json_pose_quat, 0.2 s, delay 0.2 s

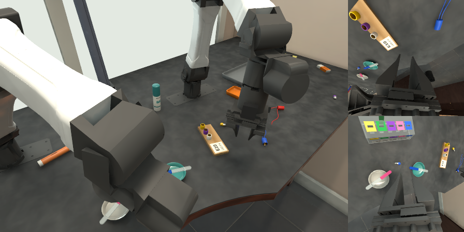R 336 -53 92, -41 39 -83, -7 89 46, 23. L 374 225 71, 11 -17 -98, 84 55 0, 28. Camera 623 -146 447, -66 43 -61, 54 84 0
{"right": {"position": [0.336, -0.053, 0.092], "rotation": [0.194, 0.082, -0.952, -0.223], "gripper": 0.023}, "left": {"position": [0.374, 0.225, 0.071], "rotation": [0.088, 0.473, 0.875, -0.049], "gripper": 0.028}}

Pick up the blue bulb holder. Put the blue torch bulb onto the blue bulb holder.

{"right": {"position": [0.317, -0.049, 0.076], "rotation": [0.128, 0.371, -0.914, -0.104]}, "left": {"position": [0.380, 0.310, 0.050], "rotation": [0.116, 0.360, 0.925, -0.047]}}
